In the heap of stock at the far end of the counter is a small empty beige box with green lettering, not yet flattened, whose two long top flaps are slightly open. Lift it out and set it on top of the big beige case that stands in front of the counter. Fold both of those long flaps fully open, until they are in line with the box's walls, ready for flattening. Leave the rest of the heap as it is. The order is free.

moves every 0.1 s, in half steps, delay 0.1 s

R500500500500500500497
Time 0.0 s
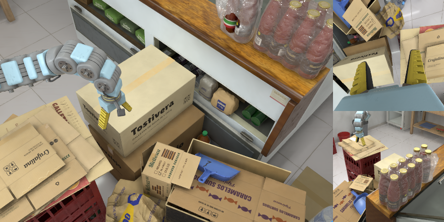C552 R453738425500600500430500429092e398681436

R502502501500494500500
R505506504497486500492e502508507
R509512505494478501500
R512516507493472499493e507518513
R513516506493466499500e510522516
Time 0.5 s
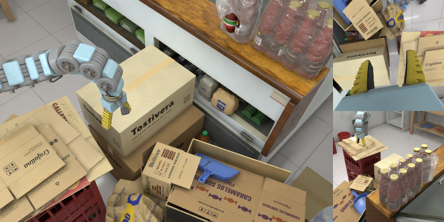C552 R454740425500600497439498421079e399682436

R516518512493464499493e508522516
R517518508491464498500
R514518511493464499492
R514520511492464501500
R517520511491464498493
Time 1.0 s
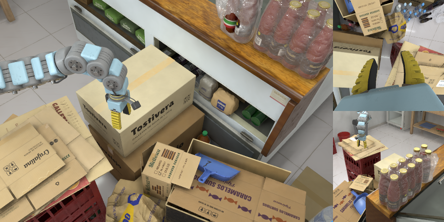C552 R458745428501600490470491405062e401686439

R518518512494464498500
R517518514493464499492
R519518515491464498500e502506507
R520516516494464498492e500516516
R520516516493462499500e506512512
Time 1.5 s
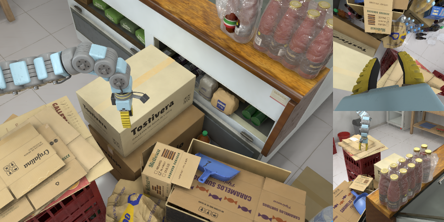C552 R463750432506599484503484401046e402687439

R520516516491464498492e502500501
R520518516493464499500e502498497
R519518521494464498492e504500498
R519518521494464498500
R518518522494464498493
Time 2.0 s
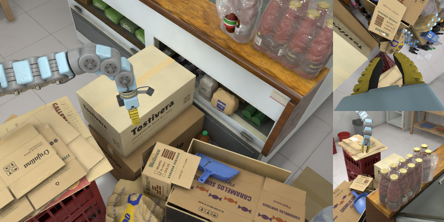C552 R469755436512597480537477410029e405688440

R521516522493464499500
R521516522494464498495
R515514520496470499500
R510510516497478498500
R508506509498486499500
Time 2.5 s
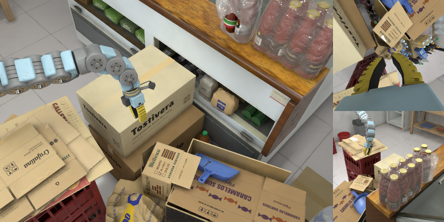C552 R474759442519596478562471427020e408685438

hold
R502500501
hold
hold
R500502500
R500510500e500510500
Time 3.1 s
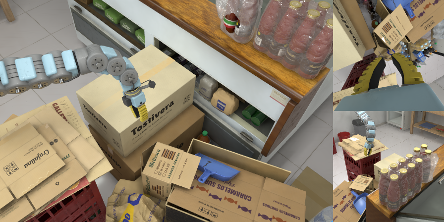C552 R474760442520596479565471430020e409685438

R500520500e499522502
R499530502e499532502
R500540500e500538500
R500548500e503542500
R502546501e502540501
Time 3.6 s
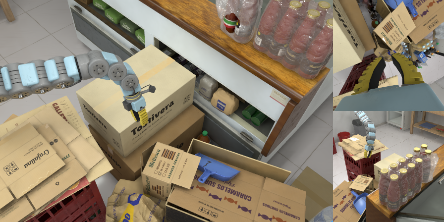C552 R474768442520596479565471430020e409692438

R502536501e500536500
R500534500e498536499
R500538497e498538499
R500534500e500534500
R502532501e500532500
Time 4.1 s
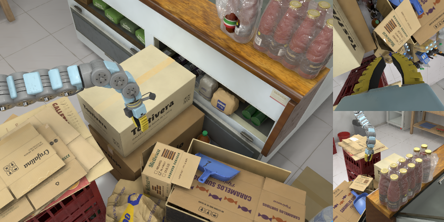C552 R474778442520596479565471430020e409702438

R500534500e500536500
R500536500e500538500
R500540500e500540500
R500538500e500538500
R499536502e500536500
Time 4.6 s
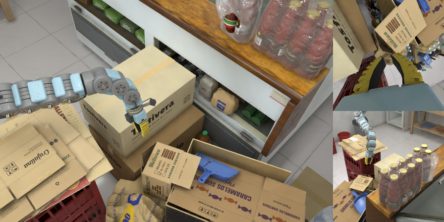C552 R474789442520596479565471430020e409712438

R500538500e500538500
R500538500e500538500
R500536500e500536500
R500534500e500536500
R500536500e500536500
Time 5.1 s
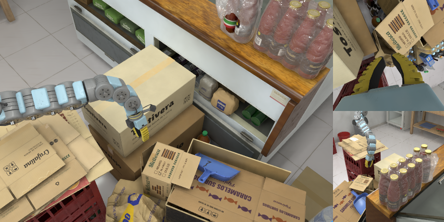C552 R474800442520596479565471430020e409722438

R500536500e500536500
R500534500e500536500
R500536500e500538500
R500538500e500538500
R500538500e500538500
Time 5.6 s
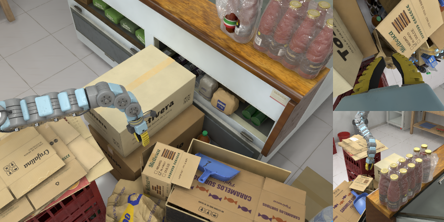C552 R474809442520596479565471430020e409733438

R500532500e500534500
R500522500e500528500
R500512500e500516500
R500504500e498506499
hold
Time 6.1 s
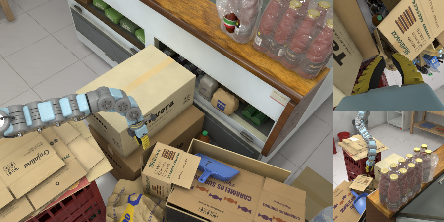C552 R474816443520596479565471430020e408741438

hold
hold
hold
R502522501500502500500
R502542501
R501550506500502500500
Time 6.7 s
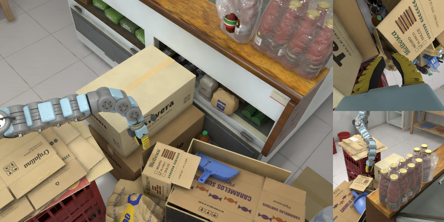C552 R474816442520596479565471430020e409742438

R500552503498502499500
R500552500
R498552499500500500500
R499546502
R502536501
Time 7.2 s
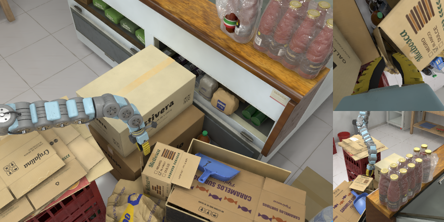C552 R474832443519596478564471429020e412748440

R502520501
hold
hold
R500500500500500500480
hold
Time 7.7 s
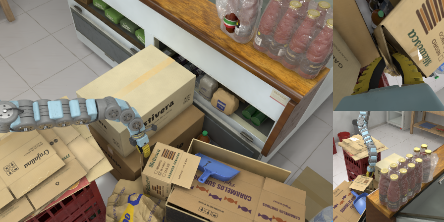C552 R474837443519596478564471429020e413750441

hold
hold
hold
hold
R500482500
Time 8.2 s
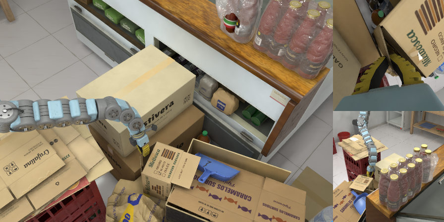C552 R474837443519596478564471429001e413750441

R502458501
R506434505
R511416509
R512404514e495454509
R509396520
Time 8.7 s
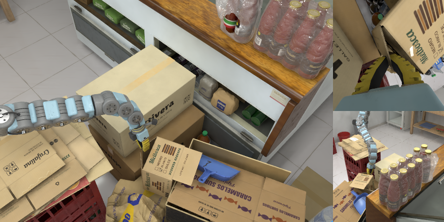C552 R475823444519596478564471429001e411743440

R509394527
R509392530
R508396535
R504398539
R504396539
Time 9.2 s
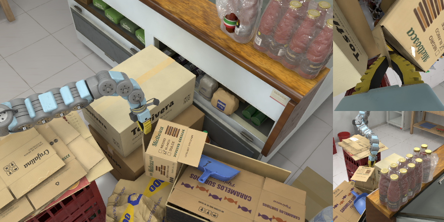C552 R477795451519596478564471429001e412728444

R507394539
R504398539
R506396541
R504400539
R507402536
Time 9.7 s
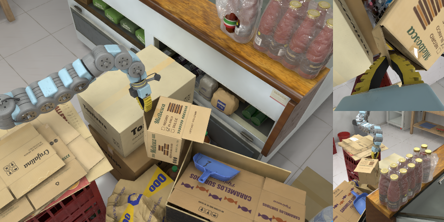C552 R478769461519596478564471429001e415710451

R503422531
R503444522e510444510
R501472511e503462502
Re501488498
hold
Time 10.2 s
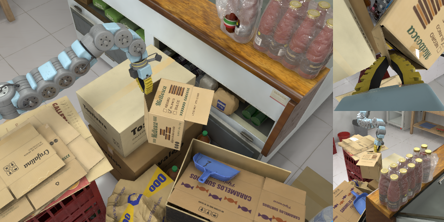C552 R479749469519596478564471429001e418695456

hold
R494498521500496497500e494488501
R484498543500492497500
R470502566498486499500
R464504581500484500500
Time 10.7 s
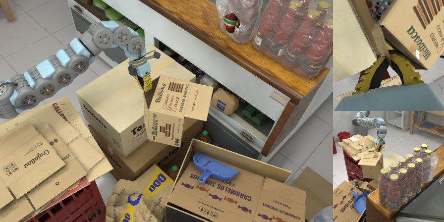C552 R478748473520595478566470431001e416693457

R460500586500482500500
R456500588500482500500
R452502589500482500500
R449502587500482500500
R447500586500480500500
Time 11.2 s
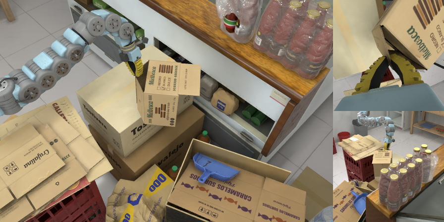C552 R466749496523596482576470443001e409693470

R445500582501480498500
R442500582501480498500
R439502579500482500500
R439500577500482500500
R441502571500482500500e465484534
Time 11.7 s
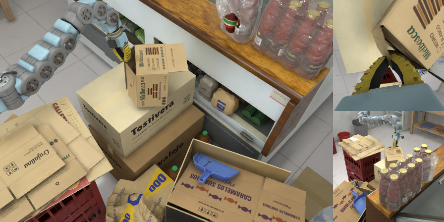C552 R452750517526596486585470456001e399692483

R449510557500484500500
R464514538500488500500
R478524524
R490534510
R498536503501500498500
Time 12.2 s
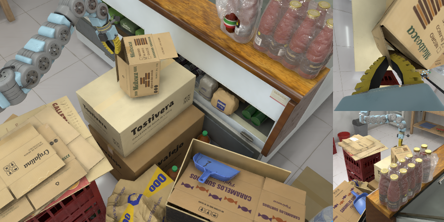C552 R438753533527596490590471469001e393692490

R500534500501500498514
R500520500
R498506499
hold
hold
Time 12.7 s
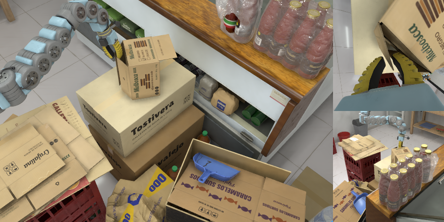C552 R438760533528596490590470469021e392695490

hold
R500480500
R501458498500500500505
R508440496
R519432492500500503528
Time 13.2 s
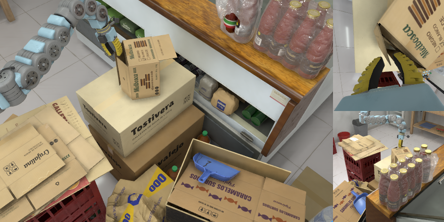C552 R438754533528596490590470469027e392693489

R546448481501500506500
R572472468502500507540
R580484464502500507500
R573486466502500507525
R554488477502500507500
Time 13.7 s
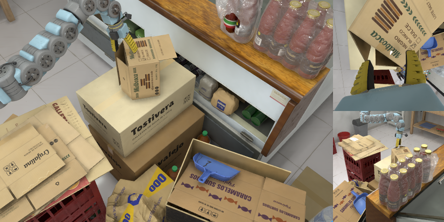C552 R454744526522597492592476468084e402685487

R534494483
R517498491
R508498496
R506498499
hold
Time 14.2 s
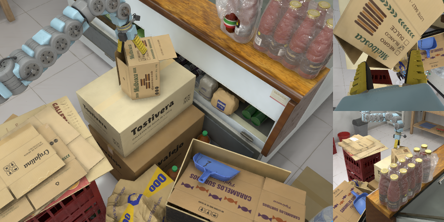C552 R461743522520598493592479468092e408681486

hold
hold
R499516504500502500500
R498534506500504500500
R496542505
R497544500500502500500
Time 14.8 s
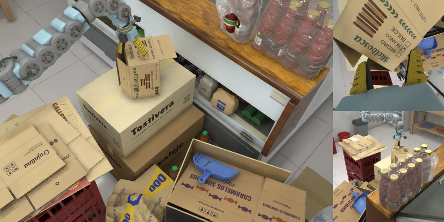C552 R461746523520598492592479467092e408683487

R498542499
R498534499
R500518497500492500500
R498508493502484501500
R497508488502476501500
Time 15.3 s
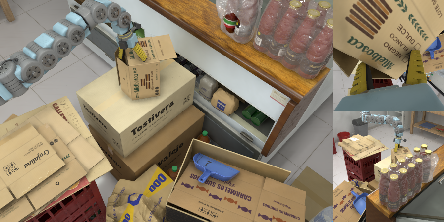C552 R460755523520598492592478467092e408688487

R497506482500468503500
R497506482501464506500
R497506482502464504500
R498506480500464503500
R499506482499464504500
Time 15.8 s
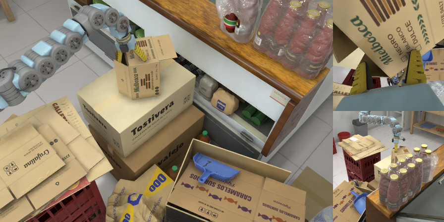C552 R460755520522597498597477492092e407690477

R501506483501464506500
R501506483501466506500
R501506486499470504500
R500506490500478503500
R501506493500486503500
